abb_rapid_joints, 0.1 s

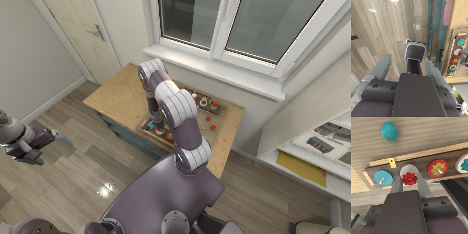R joints 12 38 36 101 1 5 60, 374 -252 84, 0 0 -100, -95 -30 0, 40. L joints -2 13 1 109 0 56 2, 415 177 395, 0 0 -100, 0 -100 0, 94. Torso joints 798. Base. Head -43 57. Camera -6 -47 880, 40 -37 -84, -68 -73 0
T_ROB_R: MoveAbsJ [11.5,38.3,36.2,100.8,1.3,4.5,59.6], vmax, fine, tool0;
T_ROB_R: g_MoveTo 40.2;
T_ROB_L: MoveAbsJ [-1.9,13.1,1.4,109.4,0.0,56.1,1.9], vmax, fine, tool0;
T_ROB_L: g_MoveTo 94.0;
Set_torso [798.2];
Set_base [0.0,0.0,0.0];
Set_head [-42.7,57.3];

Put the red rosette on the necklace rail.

T_ROB_R: MoveAbsJ [11.5,38.8,36.4,100.3,2.4,4.3,58.6], vmax, fine, tool0;
T_ROB_R: g_MoveTo 34.1;
